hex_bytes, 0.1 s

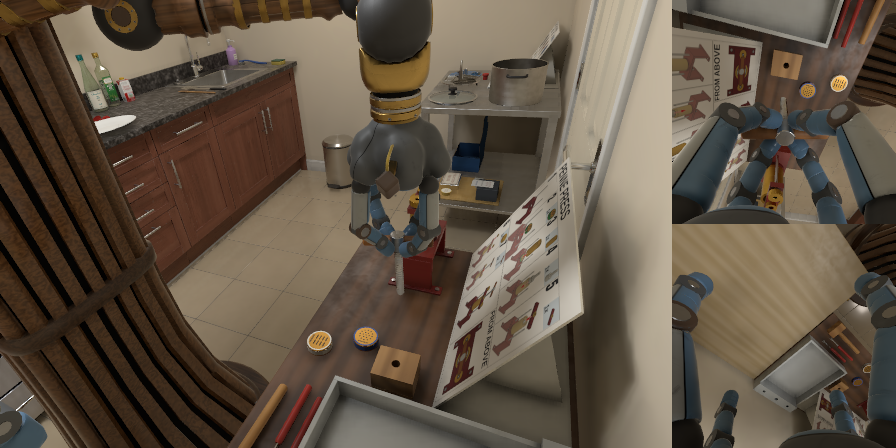R -269 222 38, 0 100 0, 43 0 90, 195, tips 0 -110 179, 109 0 179, 0 109 179, -109 0 179. L 58 327 462, 0 100 -1, -84 0 -54, 19, tips 0 20 176, 18 2 176, -2 -18 176, -19 -2 176. Camera 590, -5 53 85, 100 10 0

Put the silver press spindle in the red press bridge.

8008047FF80080080000080080080080080080080080080080080080077174476D80280C7C0FBA80080080080080080080D7FE802800815800
